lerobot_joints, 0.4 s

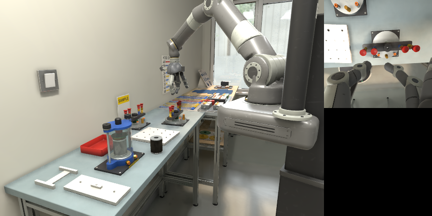R joints 23 38 3 79 -23 74 36, 659 -223 1074, 0 0 -100, 24 -97 0, 30, tips 0 -28 176, 30 122 159, 0 26 178, -30 124 157. Torso joints 827. Base. Camera -173 772 1257, 67 -71 -22, -73 -69 -3
{"j1.pos": 22.7, "j2.pos": 38.1, "j3.pos": 3.4, "j4.pos": 78.7, "j5.pos": -23.0, "j6.pos": 74.2, "j7.pos": 36.3, "grip.pos": 20, "thumb_x.pos": 0.0, "thumb_y.pos": -28.0, "thumb_z.pos": 176.2, "index_x.pos": 30.3, "index_y.pos": 122.0, "index_z.pos": 159.4, "middle_x.pos": 0.0, "middle_y.pos": 25.6, "middle_z.pos": 178.0, "ring_x.pos": -30.3, "ring_y.pos": 124.5, "ring_z.pos": 157.0, "t1.pos": 826.6, "forward.pos": 0.0, "left.pos": 0.0, "turn_left.pos": 0.0}

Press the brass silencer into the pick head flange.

{"done": true}
